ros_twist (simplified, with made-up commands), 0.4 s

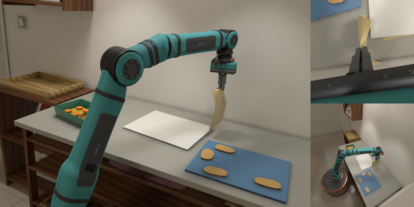R 743 -369 243, 0 -5 -100, 6 100 -5, 3. Camera -574 -574 600, 87 35 -33, 40 -92 7

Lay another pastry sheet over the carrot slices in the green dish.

twist: {linear: {x: -0.093, y: 0.196, z: 0.044}, angular: {x: 0.03, y: -0.01, z: -0.08}}
gripper: {position: 0.002}
